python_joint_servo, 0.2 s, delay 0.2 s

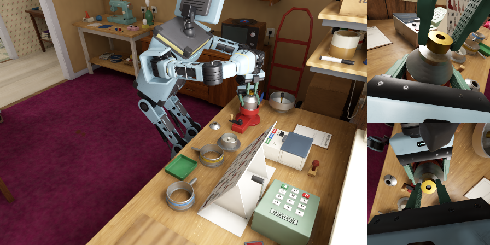R joints 126 16 -93 85 98 -90 -57, 531 -39 954, 0 0 -100, 81 59 0, 33. L joints 98 33 -94 109 11 -21 63, 536 -48 882, 49 -81 -33, -85 -52 1, 85. Torso joints 385. Base. Camera 790 -1384 1687, -38 72 -58, 90 44 -3
right.servo_j([2.207, 0.280, -1.623, 1.488, 1.703, -1.570, -0.996])
right.gripper.move(0.033)
left.servo_j([1.709, 0.578, -1.644, 1.895, 0.186, -0.371, 1.101])
left.gripper.move(0.085)
torso.move(0.385)
base.move(0.000, 0.000, 0.000)

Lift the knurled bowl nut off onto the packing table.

right.servo_j([2.188, 0.276, -1.593, 1.485, 1.682, -1.602, -1.860])
right.gripper.move(0.020)
left.servo_j([1.700, 0.575, -1.648, 1.887, 0.183, -0.369, 1.099])
left.gripper.move(0.070)
torso.move(0.386)
